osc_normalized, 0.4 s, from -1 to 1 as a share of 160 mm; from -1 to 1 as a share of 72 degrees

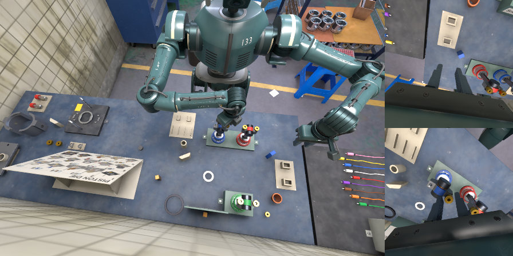R 351 34 999, 0 0 -100, -71 71 1, 28. L 420 322 1033, -1 1 -100, -1 -100 -1, 32. Base. Camera 692 -55 1697, -41 -8 -91, -12 99 -4

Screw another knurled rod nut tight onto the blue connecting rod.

[0.000, -0.002, -0.001, -0.003, -0.001, 0.259, 0.71, 0.000, 0.000, 0.000, 0.000, 0.000, 0.000, 0.42, 0.000, 0.000, 0.000]
